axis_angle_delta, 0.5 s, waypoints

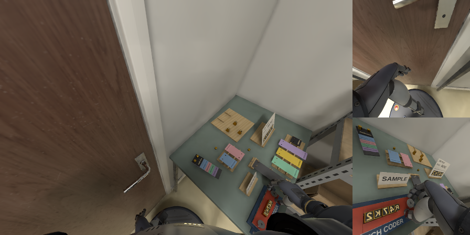R 210 -458 42, 4 0 -100, 100 -2 4, 32, tips 15 23 124, 24 70 126, 6 70 125, -10 41 64, -22 39 58. L 166 87 -5, 29 -31 -91, -40 -90 18, 96, tips 15 12 123, 21 -106 124, 4 -106 125, -13 -107 122, -28 -104 102. Base. Camera 128 -5 695, 66 -4 -75, -7 -100 0

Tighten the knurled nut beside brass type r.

right position: 0.0 -0.2 0.0; rotation: 0.00 0.02 1.00 21.7; gripper: 3.2; thumb: 0.0 0.0 0.0; index: 0.1 0.1 -0.1; middle: 0.0 0.0 0.0; ring: 0.0 0.0 0.1; little: 0.0 0.1 0.1
left position: 0.0 0.0 0.0
base: 0.0 0.0 0.0
